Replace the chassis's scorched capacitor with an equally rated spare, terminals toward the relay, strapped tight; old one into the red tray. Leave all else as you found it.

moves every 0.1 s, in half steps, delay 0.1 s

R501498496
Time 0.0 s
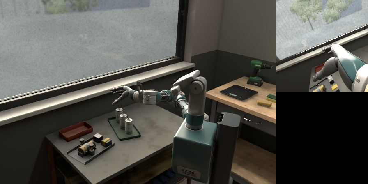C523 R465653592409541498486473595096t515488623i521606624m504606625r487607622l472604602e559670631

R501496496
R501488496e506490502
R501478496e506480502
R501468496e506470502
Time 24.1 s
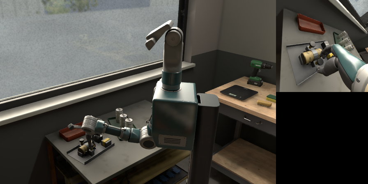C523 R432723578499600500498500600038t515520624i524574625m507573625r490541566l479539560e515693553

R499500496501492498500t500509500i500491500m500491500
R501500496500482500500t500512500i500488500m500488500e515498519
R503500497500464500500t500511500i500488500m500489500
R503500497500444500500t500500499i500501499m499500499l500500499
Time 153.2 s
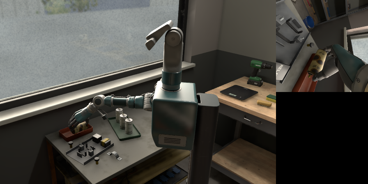C523 R407714618465585540425500434096t516489623i521603625m504600625r488597621l473596607e520664597

R468514570502512501500
R479522548502508501500
R491524520
R501514503
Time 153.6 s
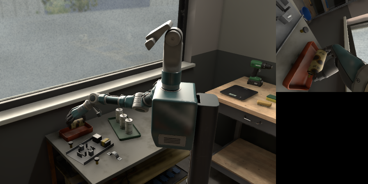C523 R399718633469585542419500441096t516489623i521603625m504600625r488597621l473596607e505662594

R504504495
Rt499537503i499481504m500485500
hold
R503496497
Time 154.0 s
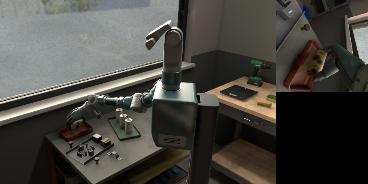C523 R399720634469585543419500441096t516489623i521604625m504600625r488597621l473596607e504662592

R503500497
R503508499
R503520499
R503532499
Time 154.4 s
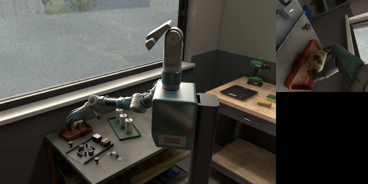C523 R399722634469585543419500441096t516489623i521605625m504600625r488597621l473596607e503662592

R503534497
R503524497
R504512495t499536503i499479504
R503502497500502500500
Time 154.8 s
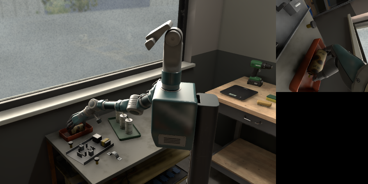C523 R399730635469585543419500441096t516489623i521605625m504600625r488597621l473596607e499663589

hold
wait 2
R504494495
hold
R504498495
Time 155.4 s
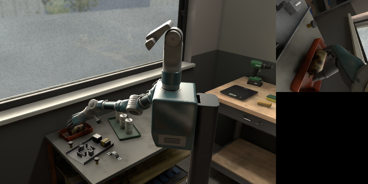C523 R399730635469585543419500442096t516489623i521603625m504600625r488597621l473596607e498663588

R503502497
R503502497
R504502495
R504504495
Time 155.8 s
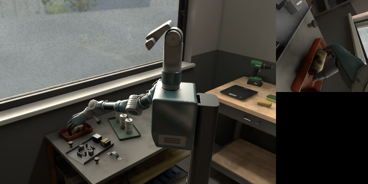C523 R399731635469585543419500442096t516489623i521603625m504600625r488597621l473596607e497663588

R504504495
R504494495
hold
hold
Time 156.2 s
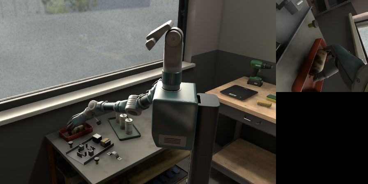C523 R399732634470585543419501442096t514489623i521603625m504600625r488597621l473596607e497663587

hold
Rt502535504i499481504
hold
R505496497t501528504i499485504m500487501
Rt500511503i499493502m500495501l500501500
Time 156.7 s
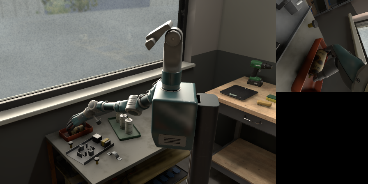C523 R399731634469585543419500442096t515488623i521604625m504600626r488597621l473596607e497663588

Rt500501500i500499500m500501500
Rt500501500i500499500m500503499r500502500
Rt500502501i500501500r500503500l500502499
Rt500502501m500504500r500503500l500502499
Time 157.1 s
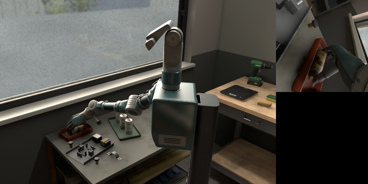C523 R399732635469585543419500442096t514484621i521604625m504601625r488598621l473597606e497663588

Rt500499500i500505498m500506500r500506500l500505498
Rt501498499i500508496m500508498r500511498l500507496
Rt501499499i500509495
Rt501501499i500507496l500505497
Rt501502499i500502498
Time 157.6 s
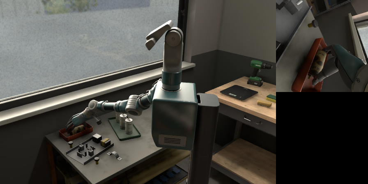C523 R399731635469585543419500442096t515481620i521608623m504609624r488609620l473602603e497663588

Rt501501499l499504498
Rt501500499i500501499l499504497
Ri500503498
Rt499500500i500504497
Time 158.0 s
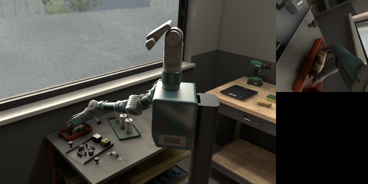C523 R399732635469585543419500442096t516483620i521607624m504610623r488611620l472606601e497663588

Rt499501502i500504497
R503496497t500502502i500503498
hold
R503494497i500506497
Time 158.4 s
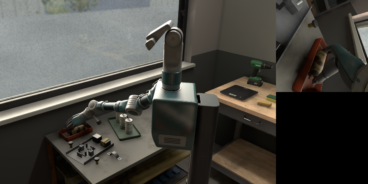C523 R399732635469585543419500442096t515483621i521607624m504610623r488611620l472608599e497663588

R503486497
R503474497i500504498
R504452495
R508432494
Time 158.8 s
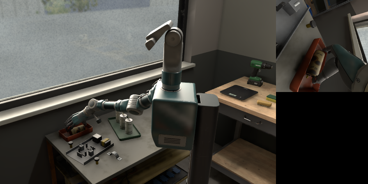C523 R399728635469585543419500442096t515484621i521608623m504610623r488611620l472608599e498663589

R526428491506508502500i501503498
R545434485510516501500
R569456475516524501500
R585478468520530502500i500504498
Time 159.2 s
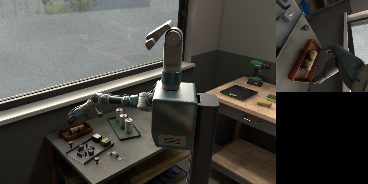C523 R406714634473582550414503449096t515484621i521606624m504610623r488611620l472608599e513662596

R592492462522532505500e602524496
R593494464523534505500e588542473
R594498469524536503500e578552458
R595498471524538503500e569556448
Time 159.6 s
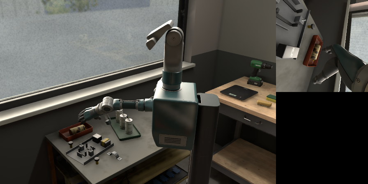C523 R427712628486571568404507472096t515483621i521606624m504610623r488611619l472608599e536667597

R595498471526540504500e563554440
R596500474527540502500e556550434
R596500474527538502500
R596500474525538501500
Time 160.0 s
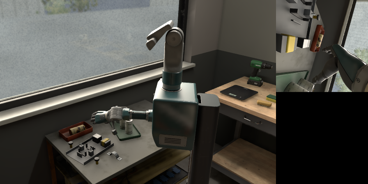C523 R448711623505557582400507502096t515483621i521606624m504610623r488611619l472608599e550678585

R596502474525538501500
R595504477525536501500
R587510490521532500500
R576518505516526501500
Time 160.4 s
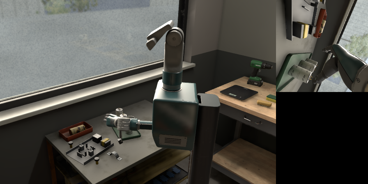C523 R470711619527543586404502528096t515483621i521606624m504610623r488611619l472608599e561685570

R552520514511516499500
R526516517e511494504
R509510511
hold
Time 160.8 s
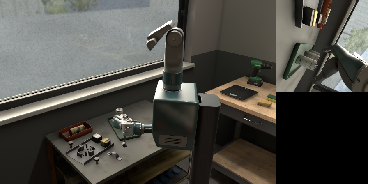C523 R480714623535537586407500538096t515483621i521606624m504610623r488611619l472608599e567685565

hold
hold
hold
hold
R498500499
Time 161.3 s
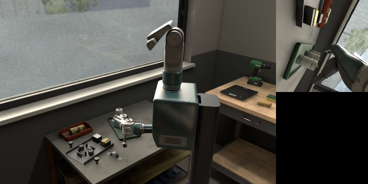C523 R480714623535537586407500538096t515483621i521606624m504610623r488611619l472608599e567685566

hold
R499498497
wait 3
Ri501503498
Rt500501501i501502499m500499500r500484502l500495503
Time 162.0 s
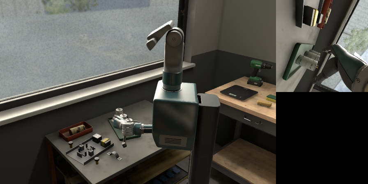C523 R479714623535537586407500538096t515483621i521606624m504610623r488611619l472608599e566685566

Rt500503502i502501500m501498501r500450493l501474508
Rt500504502i502501500m502497502r502433463l506440494
Rm502497502r502452451l507438464
Ri501500500r502481457l505462456
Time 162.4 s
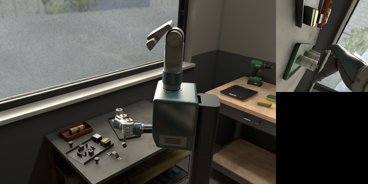C523 R479714623535537586407500538096t515486622i523606624m506608625r489548598l476561603e566685566

Rl501491470
Rl501500490
R501500498t500502501i500499501m500498500r500500497l501500495
R503506503t500507502i500493501m500492500r500500499
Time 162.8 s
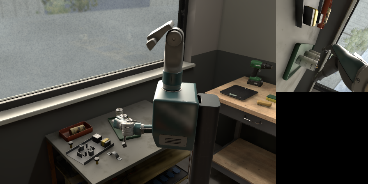C523 R479714623535537586407500538096t515487623i524606624m506607625r490540567l479539563e566685566

R507512511t500512501i500488501m500488500
R512522521t500512501i500490500m500488500
R514532529t500509500i500494499m500495500
R515534532t500504500i500500499m500495500
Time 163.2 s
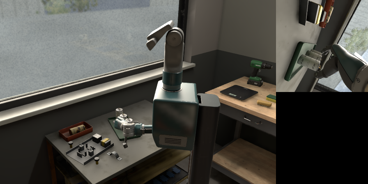C523 R481718626535537586407500538078t515500625i523592626m506594625r490540566l479539560e567685566

R515528532m500499500
R516520530t500511500i500495500m500493499r500500498l500501498
R516514530t500501500i500498500m500499500r501500500l500501500
R512510527t500508500i500495500m500495500r500500499l500500499
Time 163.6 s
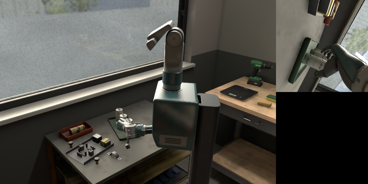C523 R484724634535537586407500538067t515508625i523590626m506589625r490540565l479539559e568683568

R509508519t500495500i500501500m500502501r500500501l500500501
R505504510m500502500
hold
hold
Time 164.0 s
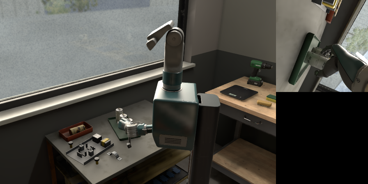C523 R486726638535537586407500538070t515505625i523590626m506590626r490540566l479539560e569682569

hold
R501500498i500499500m500498500
Rt500503500i500496500m500495500
Rm500495500
Ri500496500m500495500
Rt500503500i500496500m500495500
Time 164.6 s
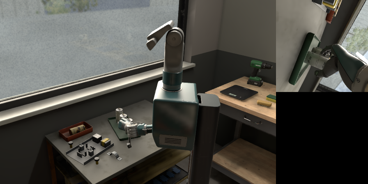C523 R486726638535537586407500538065t515506625i523587626m506586625r490540566l479539560e569682569

Ri500496500m500495500
Rt500503500i500496500m500495500
Rt500503500i500495500m500495500
Rt500503500i500495500m500495500
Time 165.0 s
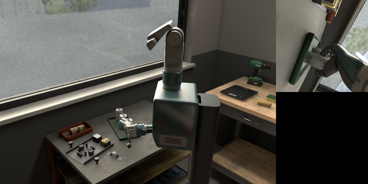C523 R486726638535537586407500538057t515509625i523582626m506580625r490540566l479539560e569682569

Rt500504500i500495500m500495500
Ri500495500m500500499
Rt500504500i500495500m500502500
Rt500504500i500494500m500502500
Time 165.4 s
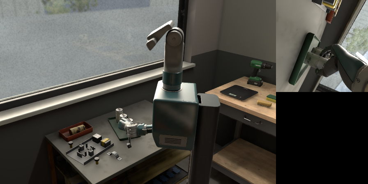C523 R486726638535537586407500538048t515513625i523575626m506577625r490540566l479539560e569682569

Rt500505500i500499500
Rt500505499i500497499m500498499
Rt501524495i499488497m500489497r500500498l500500498
Rt503540487i498479494m499481494r500500497
Rt504546483i498475492m499479493l501500497
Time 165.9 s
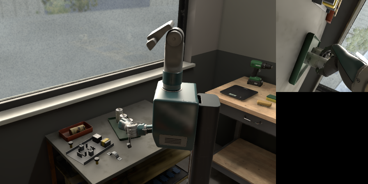C523 R486726638535537586407500538043t515516624i524574625m506575624r490540566l479539559e569682569

Rt504544483r500500497
R499488497t505546482i497473492m500478493r500500497l501501497
R499474496r500500497e505490512
R498452493m499478492r500500497l500500498e508486515
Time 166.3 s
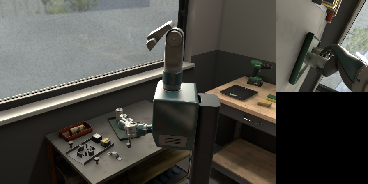C523 R486725638535538586407500538040t516518624i524573625m506574625r490540562l479540556e569682569

R494434486i497473491r500500497l500500498e508486515
R481426473494502505500e500492513
R468428463484504510500t503546481r500501498l500501498e486500510
R450444453474504517500e467514504
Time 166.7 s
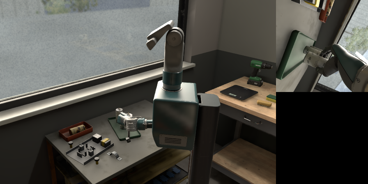C523 R484713635535540585408500538040t517518625i523572625m505573625r490540558l479540553e570680572

R437468447465504525500e453524496
R433486445460504527500r499501499l500501499
R435494446458504527500
R436496449458504527500
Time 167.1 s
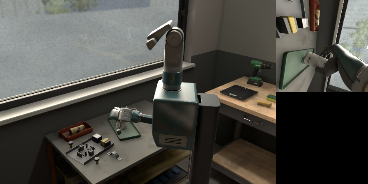C523 R471706624529564571409495541040t517518624i523573625m505574625r490541557l478541552e561684571

R438498451460506527500r500502499l500500499
R440498452460506527500
R440498450458504527500
R442498452457504529500
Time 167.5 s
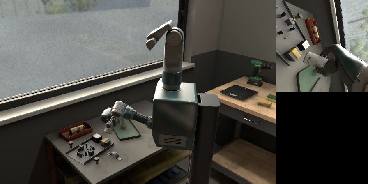C523 R456707612516587546412491547040t516518624i523572625m505574625r490543556l478542551e549690566

R442500452459504529500
R440502452460504527500
R440502452460504527500
R438502449460506527500
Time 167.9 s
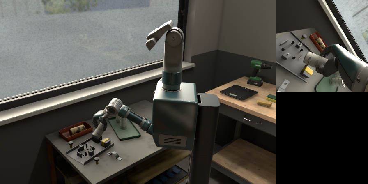C523 R442708601498599516416489553040t516518624i523572625m505574625r490543556l478542551e538694560

R438506449460506527500t502546481
R449526457466504523500
R462548467476502518500
R481548481486500510500
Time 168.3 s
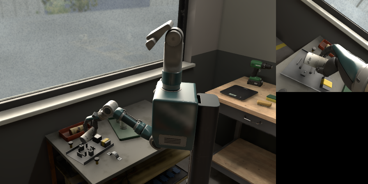C523 R428711589479597487420491559040t514518624i523572625m505574625r490543556l478542551e530696552

R494536492e511500506
R503518499e514498517
Rt507546482i498475492e507498511
hold
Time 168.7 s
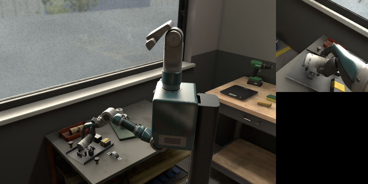C523 R425720587475595481420491560040t512518624i523571625m505574625r490543556l478542551e532696551

R501496496
hold
hold
R503496499t508546481m500478491
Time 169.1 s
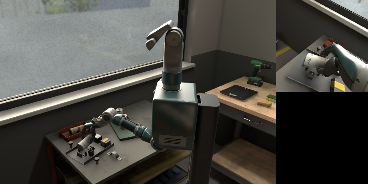C523 R425720587475595482420491560040t513518624i524571625m505574625r490543556l478542551e532696551

hold
hold
R503496499499502502500
R503500499497502503500
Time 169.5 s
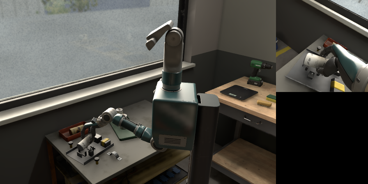C523 R425720587475595482420491560040t514518624i524571625m506574625r490543556l478542551e532696551

R503504499497502503500
R503508499496504505500
R501508498494504505500
R501508498495504503500
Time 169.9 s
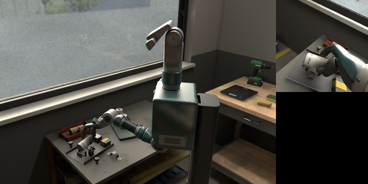C523 R425722587472594479422490562040t514518624i524571625m506574625r490543556l478542551e533697550

R500506500497502503500
R503506499499502504500t508546481e508498509
R503508499e512496516
R503508499e510496520
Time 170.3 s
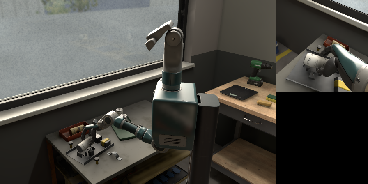C523 R425724587469593478424490564040t515518624i524571626m506574625r490543556l478542551e534697550

R503508497e507496517
R503508497
R501506496
R501506498
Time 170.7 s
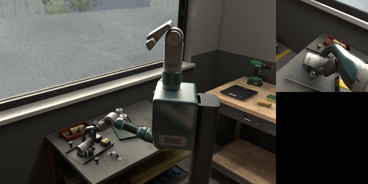C523 R425726587470593478424490564040t516518624i524571626m506574625r490543556l478542551e536696552

R501506498
R503508499
R503508499
R501508498
